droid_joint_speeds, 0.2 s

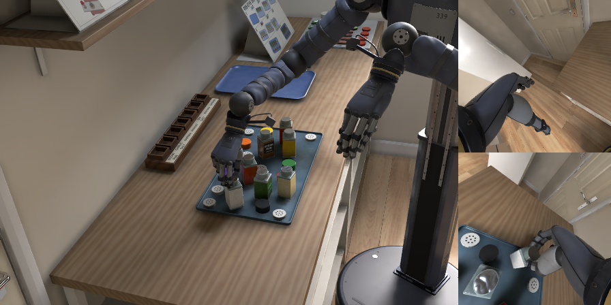R joints 19 39 -21 86 44 -55 -4, 574 -323 968, 0 0 -100, 96 29 0, 28, tips 15 26 124, 24 69 125, 6 69 125, -10 40 62, -21 39 56. L joints 76 29 -63 107 48 -98 64, 565 84 1265, 0 0 -100, -100 0 0, 96, tips 15 12 123, 21 -106 124, 4 -106 125, -13 -107 122, -28 -104 102. Torso joints 907. Base. Camera 1422 618 1882, -56 -63 -54, -71 70 -7

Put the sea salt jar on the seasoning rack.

[0.06, 0.10, 0.05, 0.23, 0.04, -0.24, 0.12, 0.86, 0.000, 0.000, 0.000, 0.000, 0.000, 0.000, 0.000, 0.000, 0.000, 0.000, 0.000, -0.009, 0.001, 0.003, -0.006, 0.00, 0.00, 0.00, -0.01, 0.00, 0.00, 0.00, 0.00, 0.000, 0.000, 0.000, 0.000, 0.000, 0.000, 0.000, 0.000, 0.000, 0.000, 0.000, 0.000, 0.000, 0.000, 0.000, 0.000, 0.000, 0.000, 0.00]
